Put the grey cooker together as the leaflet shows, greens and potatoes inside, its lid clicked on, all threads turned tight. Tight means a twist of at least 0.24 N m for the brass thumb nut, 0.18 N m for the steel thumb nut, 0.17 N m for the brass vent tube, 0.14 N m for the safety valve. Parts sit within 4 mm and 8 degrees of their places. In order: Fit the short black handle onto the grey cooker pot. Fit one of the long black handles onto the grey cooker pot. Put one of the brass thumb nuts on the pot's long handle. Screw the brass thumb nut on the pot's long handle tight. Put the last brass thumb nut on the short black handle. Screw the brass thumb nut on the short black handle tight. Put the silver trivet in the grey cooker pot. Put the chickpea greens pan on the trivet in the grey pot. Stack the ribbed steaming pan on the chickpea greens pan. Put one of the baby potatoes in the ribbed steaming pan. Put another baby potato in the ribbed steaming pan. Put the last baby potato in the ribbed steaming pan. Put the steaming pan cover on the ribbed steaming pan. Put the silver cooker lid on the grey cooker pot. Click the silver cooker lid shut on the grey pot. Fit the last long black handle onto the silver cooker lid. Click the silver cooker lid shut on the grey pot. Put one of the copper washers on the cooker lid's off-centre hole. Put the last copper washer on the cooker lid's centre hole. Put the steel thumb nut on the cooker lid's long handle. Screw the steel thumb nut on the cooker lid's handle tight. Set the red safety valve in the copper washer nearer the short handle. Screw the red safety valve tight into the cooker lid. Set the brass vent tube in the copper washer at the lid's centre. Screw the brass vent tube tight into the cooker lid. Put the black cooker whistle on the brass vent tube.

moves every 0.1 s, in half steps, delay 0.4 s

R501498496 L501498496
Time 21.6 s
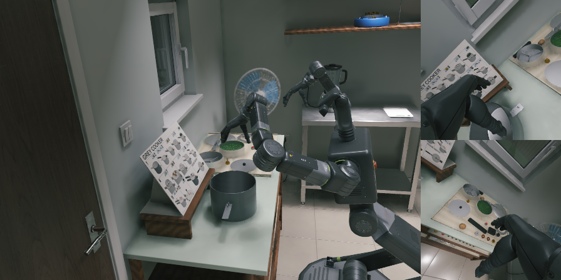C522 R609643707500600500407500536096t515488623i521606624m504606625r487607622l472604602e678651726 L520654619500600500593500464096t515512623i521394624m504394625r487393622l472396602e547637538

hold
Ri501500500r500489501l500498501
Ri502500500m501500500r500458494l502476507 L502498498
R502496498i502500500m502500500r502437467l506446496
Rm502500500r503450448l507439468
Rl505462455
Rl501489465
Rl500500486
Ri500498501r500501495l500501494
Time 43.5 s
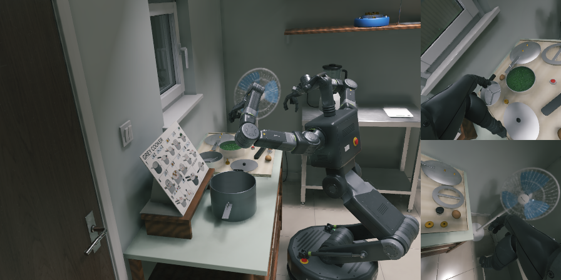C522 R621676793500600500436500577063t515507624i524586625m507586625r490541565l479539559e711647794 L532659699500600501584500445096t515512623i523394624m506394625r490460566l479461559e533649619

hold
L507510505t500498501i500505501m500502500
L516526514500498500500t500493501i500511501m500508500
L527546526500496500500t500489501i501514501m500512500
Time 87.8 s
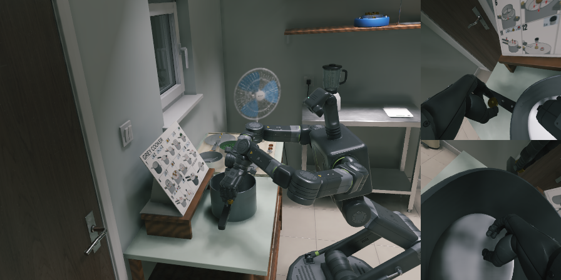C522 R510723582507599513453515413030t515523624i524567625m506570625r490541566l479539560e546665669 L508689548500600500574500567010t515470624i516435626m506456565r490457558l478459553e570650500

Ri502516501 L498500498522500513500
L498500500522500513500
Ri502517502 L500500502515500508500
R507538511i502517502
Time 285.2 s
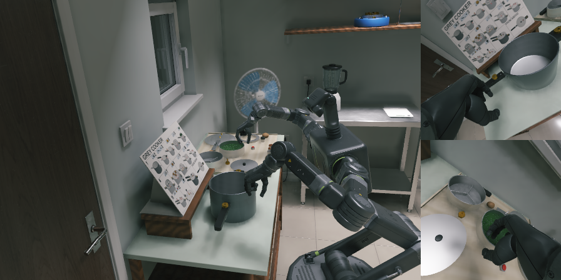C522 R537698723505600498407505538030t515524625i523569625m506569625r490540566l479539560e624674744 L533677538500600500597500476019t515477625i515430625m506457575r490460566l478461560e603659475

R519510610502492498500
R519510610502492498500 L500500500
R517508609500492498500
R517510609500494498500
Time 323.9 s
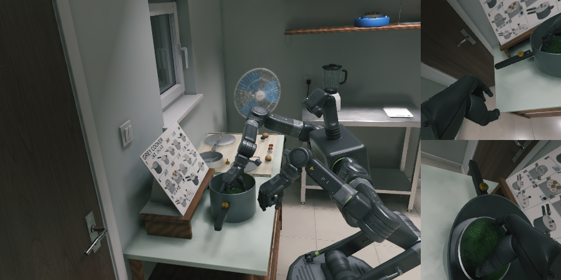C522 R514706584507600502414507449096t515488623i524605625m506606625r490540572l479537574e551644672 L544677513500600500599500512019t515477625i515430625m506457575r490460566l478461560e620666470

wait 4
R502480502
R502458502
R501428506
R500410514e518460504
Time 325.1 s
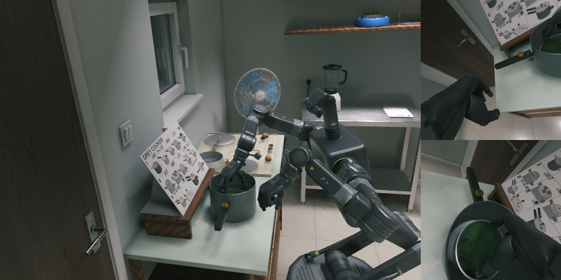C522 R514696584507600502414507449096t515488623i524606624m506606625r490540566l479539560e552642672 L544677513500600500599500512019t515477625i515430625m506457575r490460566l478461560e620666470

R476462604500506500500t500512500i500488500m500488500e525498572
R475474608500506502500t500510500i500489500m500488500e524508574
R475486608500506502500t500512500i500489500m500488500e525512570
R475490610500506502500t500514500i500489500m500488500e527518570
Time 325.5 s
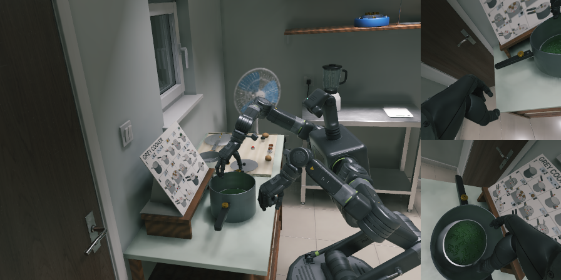C522 R511679596506600502413506451086t515498625i524597626m506601625r490540566l479539560e556635680 L544677513500600500599500512019t515477625i515430625m506457575r490460566l478461560e620666470

R475496612500506502500t500511500i500488500m500488500e529520569
R475504612500506502500t500509500i500488500m500488500e530524565
R475514612500506502500t500509500i500489500m500488500e528530560
R475522608500506500500t500503500i500494500m500493500e529532556
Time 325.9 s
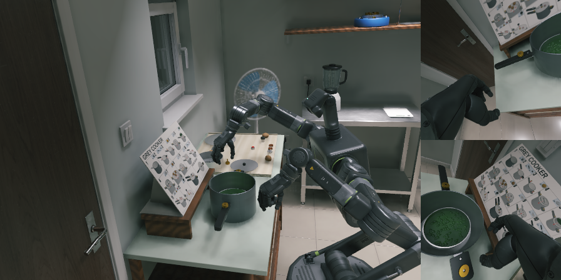C522 R505674617504600501411505455055t515513625i524582626m506585625r490540566l479539560e562636695 L544677513500600500599500512019t515477625i515430625m506457575r490460566l478461560e620666470

R476528606500506502500t500504500i500496500m500495500e527532550
R476534602500506502500t500504499i500497499m500498499e530534548
R476544602500506502500t501514496i499492498m500493498r500500497l500501498e526538544
R477548598500504502500t500503499i500498499m500498499r500500499l500501500e527536540
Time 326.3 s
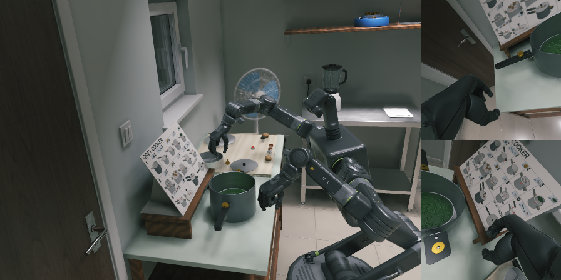C522 R499676640503600501409503458028t515525625i524568626m506570626r490540566l479539560e568641709 L544677513500600500599500512019t515477625i515430625m506457575r490460566l478461560e620666469

R479554598500504502500t501508498i499497499m500496499r500500498l500501498
R479556596500506502500t499494502i500504501m500502501r500500502l501500501
R479556594500506502500i500504501
R477556592500506502500
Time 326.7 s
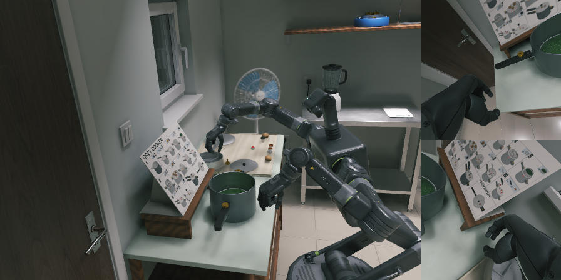C522 R494684661502600500407502462014t515534623i523561624m506564624r490540565l478539559e574648719 L544677513500600500599500512019t515477625i515430625m506457575r490460566l478461560e620666469

R480554588
R483548582502504502500e512524514
R488534561502504502500e511514510
R490522541e505510505
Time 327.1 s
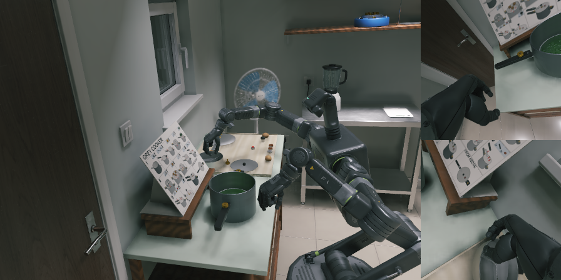C522 R489696680501600500406501465020t515530624i523565625m506565625r490540566l479539560e579656726 L544677513500600500599500512019t515477625i515430625m506457575r490460566l478461560e621666469

R495510520500502502500e504506503
hold
hold
hold
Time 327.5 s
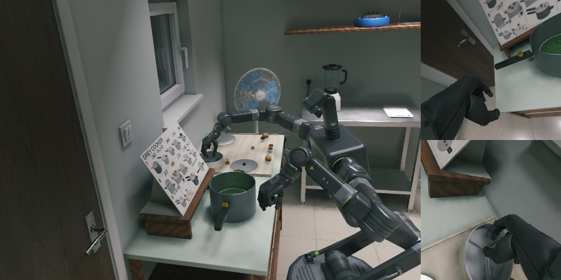C522 R485706695501600500405501468021t515529624i523565625m506565625r490540566l479539560e581661729 L544677513500600500599500512019t515477625i515430625m506457575r490460566l478461560e620666470

hold
hold
hold
hold
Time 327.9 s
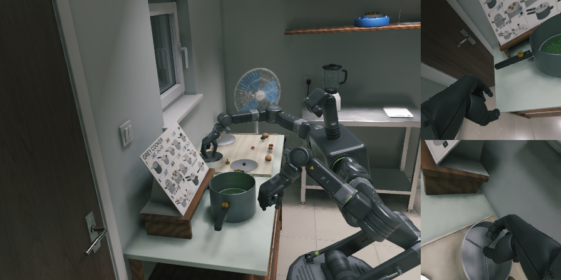C522 R485706697500600500405500469021t515529624i523565625m506565625r490540566l479539560e581662729 L544677513500600500599500512019t515477625i515430625m506457575r490460566l478461560e620666469

hold
R502498502
hold
R502502502
R504506503
R504510503
R504510501
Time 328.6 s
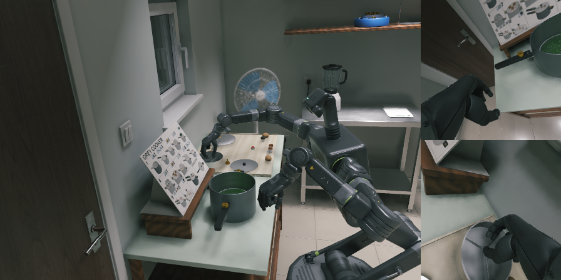C522 R485707697500600500405500468021t515529624i523565625m506565625r490540566l479539560e581662729 L544677513500600500599500512019t515477625i515430625m506457575r490460566l478461560e620666469

R502508500
R502508500
R502510500
R502510500
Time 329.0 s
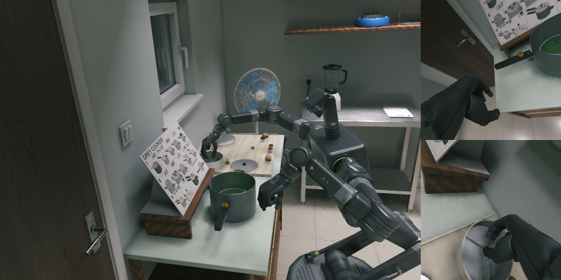C522 R485708697500600500405500469021t515529624i523565625m506565625r490540566l479539560e582662730 L544677513500600500599500512019t515477625i515430625m506457575r490460566l478461560e620666469

R502508500
R502508500
R502508498
R502510498
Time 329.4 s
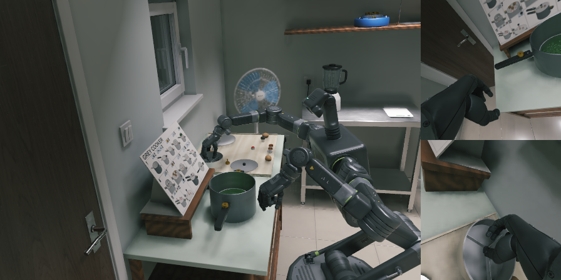C522 R485710697500600500405500469021t515529624i523565625m506565625r490540566l479539560e582663730 L544677513500600500599500512019t515477625i515430625m506457575r490460566l478461560e620666469

R502510500
R502510500
R502508500
R502508500
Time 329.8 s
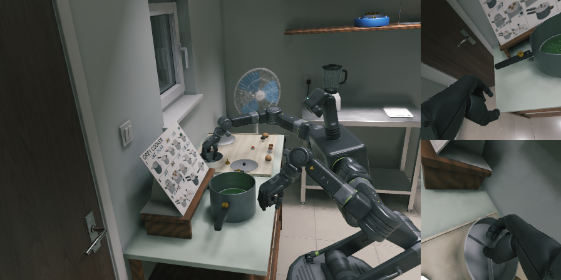C522 R485713697500600500405500469021t515529624i523565625m506565625r490540566l479539560e582664730 L544677513500600500599500512019t515477625i515430625m506457575r490460566l478461560e620666469

R502508500
R502508500
R502510500
R500510500
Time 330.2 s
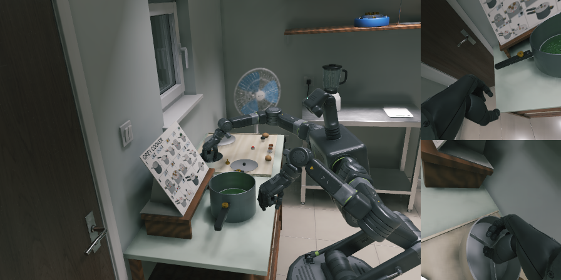C522 R485715697500600500405500469021t515529624i523565625m506565625r490540566l479539560e582665730 L544677513500600500599500512019t515477625i515430625m506457575r490460566l478461560e620666469

R500510500
R502506500
R502504500
hold
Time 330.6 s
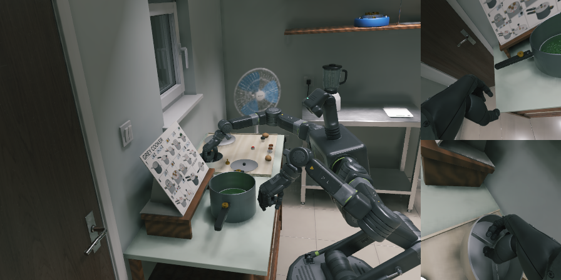C522 R485717697500600500405500469021t515529624i523565625m506565625r490540566l479539560e582666730 L544677513500600500599500512019t515477625i515430625m506457575r490460566l478461560e620666469

hold
Rt500503500i500498500m500498500
Rt500505500i500496500m500496500
Rt500505500i500496500m500496500
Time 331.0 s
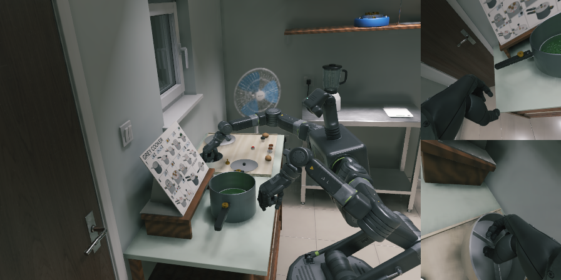C522 R485719697500600500405500469021t515529624i523565625m506565625r490540566l479539560e582667730 L544677513500600500599500512019t515477625i515430625m506457575r490460566l478461560e620666469

Rt500505500i500496500m500496500
Rt500504500i500496500m500496500
Rt500504500i500496500m500495500
Rt500504500i500495500m500495500
Rt500504500i500495500m500495500
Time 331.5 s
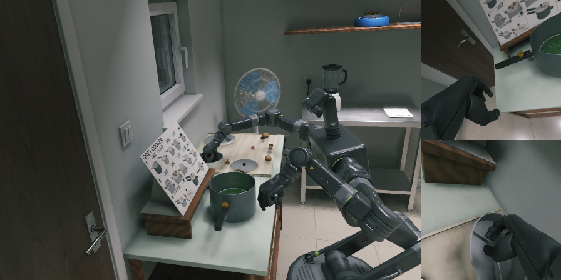C522 R485719697500600500405500469014t515533624i523562625m506562625r490540566l479539560e582667730 L544677513500600500599500512019t515477625i515430625m506457575r490460566l478461560e620666469

Rt500505500i500495500m500495500
Rm500499500
Rt501507497i499497498m500497498r500500499l500500499
Rt502514494i498494497m499494496r500500497l500500497
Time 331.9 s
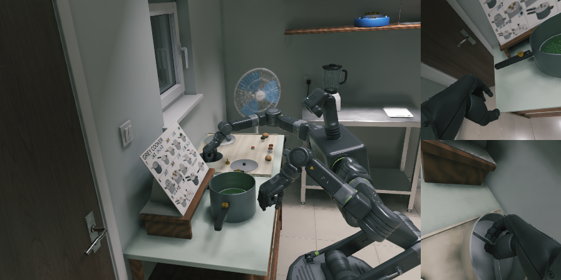C522 R485719697500600500405500469004t515538624i524557625m506557625r490540566l479539560e582667730 L544677513500600500599500512019t515477625i515430625m506457575r490460566l478461560e620666469

Rt502520491i498491496m499491495
Rt502519492r500500497l501500497
Rr500500497l501500498
Rr500500497l501500498
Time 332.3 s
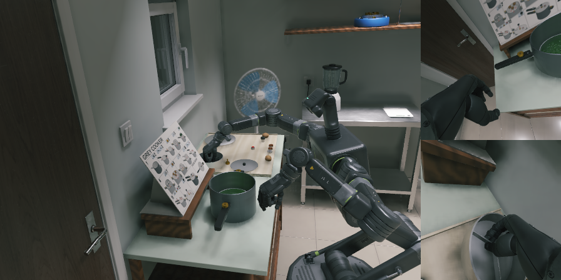C522 R485719697500600500405500469000t515540625i524554626m506555626r490540566l479539560e582667730 L544677513500600500599500512019t515477625i515430625m506457575r490460566l478461560e620666469

Rr500500497l500500498
hold
Rr500500497l500500498
hold
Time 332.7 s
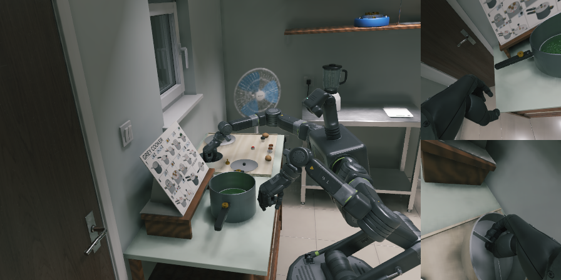C522 R485720697500600500405500469000t515541624i524554625m506554625r490540562l479539556e582667730 L544677513500600500599500512019t515477625i515430625m506457575r490460566l478461560e620666469

R502494498
Rr499501499l500501499
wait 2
R502482500i498491496r500501499l500501499
R502466498e498484498
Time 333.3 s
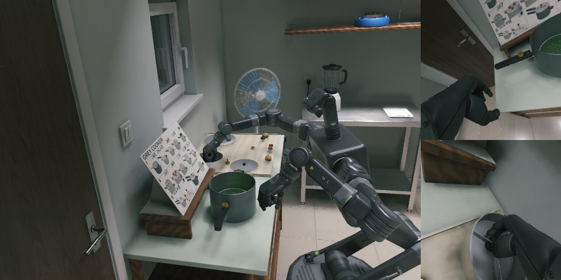C522 R485719697500600500405500469000t515541624i524554625m506554625r491540558l479540553e582667730 L544677513500600500599500512019t515477625i515430625m506457575r490460566l478461560e620666469

R503442492e497474495
R506428483500498500500r500502499
R511418461500494500500
R518420440500492500500
R521426418500490500500
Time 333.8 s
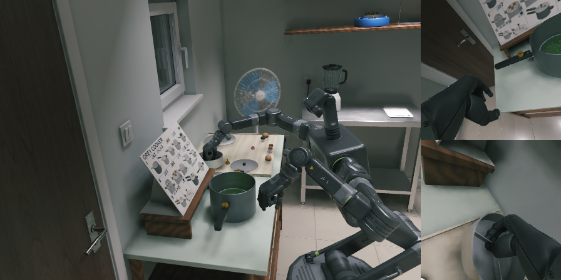C522 R485716697500600500405500469000t515541624i524554625m506554625r490541557l478541551e582665730 L544677513500600500599500512019t515477625i515430625m506457575r490460566l478461560e620666469

R525436408500490500500e482466481
R527442403500488498500e481464477
R527444403500488498500
R527444403500488500500
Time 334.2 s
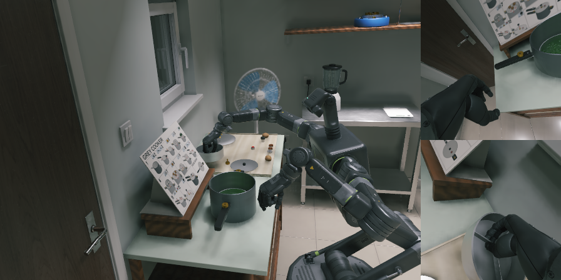C522 R487701690500600500406500465000t515541624i524554625m506554625r490543556l478541551e581660729 L544677513500600500599500512019t515477625i515430625m506457575r490460566l478461560e621666469

R527446405500488500500
R527446403500488500500e477464465
R528448401500488500500e475458458
R528456401500488500500
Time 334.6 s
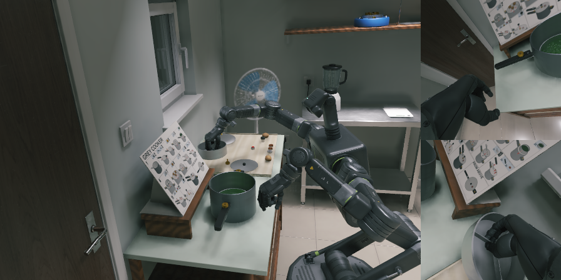C522 R492689670500600500409500458000t515541624i524554625m506554625r490543556l478541551e577653725 L544677513500600500599500512019t515477625i515430625m506457575r490460566l478461560e620666469

R528464397500488500500
R530480395500488500500
R531490393498486500500e469476445
R529500393498486502500
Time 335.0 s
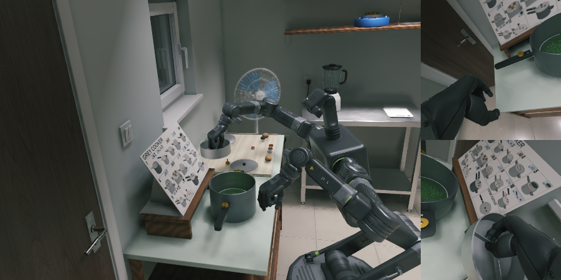C522 R497679650500600500413500451000t515541624i524554625m506554625r490543556l478541551e572646717 L544677513500600500599500512019t515477625i515430625m506457575r490460566l478461560e620667469

R528506395500488502500
R531510393500488500500
R531510393500486500500e467492429
R530512395498486500500e473488428
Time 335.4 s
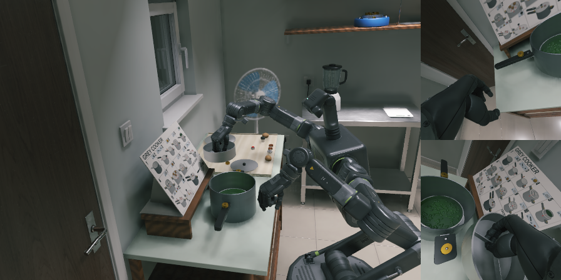C522 R503675628500600500418500443000t515541624i524554625m506554625r490543556l478541551e566641707 L544677513500600500599500512019t515477625i515430625m506457575r490460566l478461560e620666470

R530510399498488500500
R526508411498490502500
R522506426500490502500
R515504448
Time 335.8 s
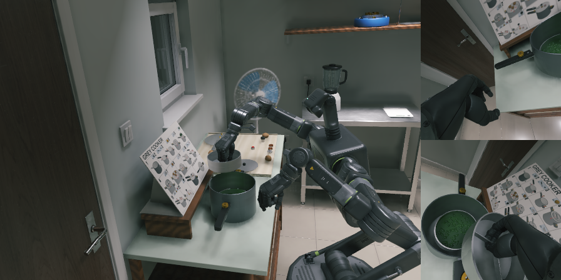C522 R509677606500600501424501435000t515541624i524554625m506554625r490543556l478541551e559638693 L544677513500600500599500512019t515477625i515430625m506457575r490460566l478461560e620666470

R513502465500496500500
R506500485498498500500
R505498497
hold
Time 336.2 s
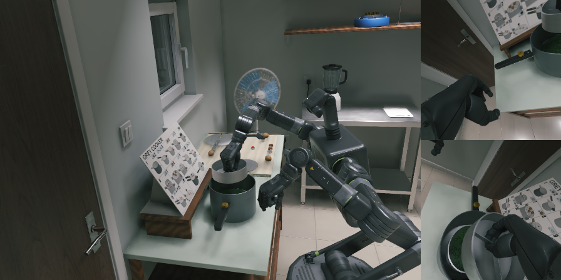C522 R514679587500600500429500429000t515541624i524554625m506554625r490543556l478541551e555637679 L544677513500600500599500512019t515477625i515430625m506457575r490460566l478461560e620666470

hold
R502496502
hold
hold
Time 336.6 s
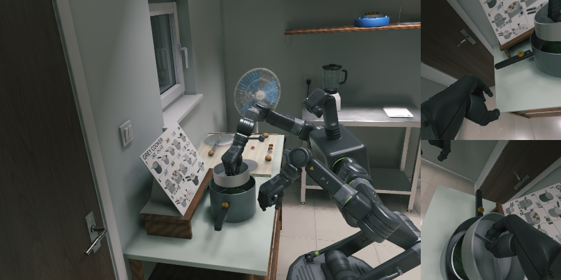C522 R515680582500600500430500428000t515541624i524554625m506554625r490543556l478541551e554637676 L544677513500600500599500512019t515477625i515430625m506457575r490460566l478461560e620666470

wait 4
R501498504
Rm499490495
hold
hold
R504508503503504505500
R505524505507506509500e505488495
R506546503505504509500e501496494
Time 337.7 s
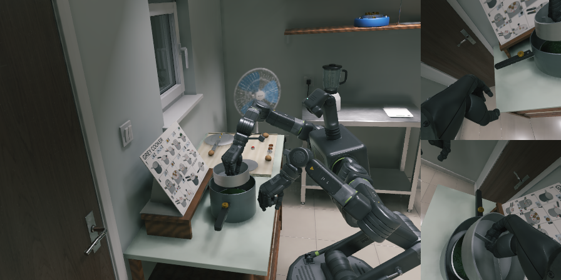C522 R515680582500600500430500428000t515541624i524554625m506554625r490543556l478541551e554638676 L544677513500600500599500512019t515477625i515430625m506457575r490460566l478461560e620666470

R504562503
R502572502
R499568504
R502552502
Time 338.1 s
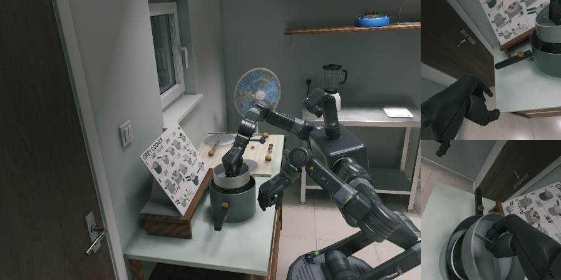C522 R515683582498600502429500430000t515541624i524554625m505554625r490543556l478541551e555637675 L544677513500600500599500512019t515477625i515430625m506457575r490460566l478461560e620666470

R504536503
R504516501
hold
hold
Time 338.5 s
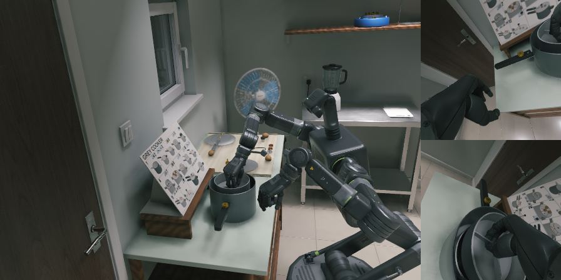C522 R515697582496600503429499430000t515541624i524554625m505554625r490543556l478541551e552641676 L544677513500600500599500512019t515477625i515430625m506457575r490460566l478461560e620666470

hold
hold
hold
R502498502
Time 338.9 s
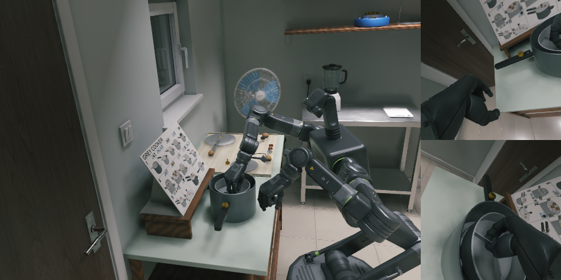C522 R515702582496600503429499430000t515541624i524554625m505554625r490543556l478541551e551644676 L544677513500600500599500512019t515477625i515430625m506457575r490460566l478461560e620666470

hold
hold
R502496502
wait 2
R502498502
R502504500500498500500
R502508500
R502508500
R502508500
R504508501
R504506503
